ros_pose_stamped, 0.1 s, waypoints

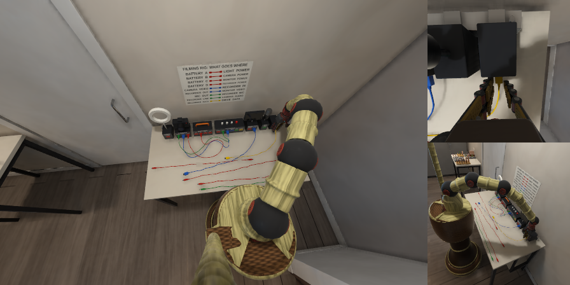R 661 -411 54, 3 0 -100, 1 -100 0, 25. Base. Head -6 61. Camera 46 178 1052, 48 -5 -88, -11 -99 0
pose: {position: {x: 0.6608, y: -0.4108, z: 0.0542}, orientation: {x: 1.000, y: 0.006, z: 0.014, w: 0.001}}
gripper: {position: 0.0248}
base: {forward: 0.0000, left: 0.0000, turn_left: 0.000}
head: {pan: -0.109, tilt: 1.065}

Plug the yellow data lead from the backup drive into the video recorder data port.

pose: {position: {x: 0.6542, y: -0.4090, z: 0.0626}, orientation: {x: 1.000, y: 0.001, z: 0.014, w: 0.003}}
base: {forward: -0.0001, left: 0.0000, turn_left: 0.000}
head: {pan: -0.120, tilt: 1.065}
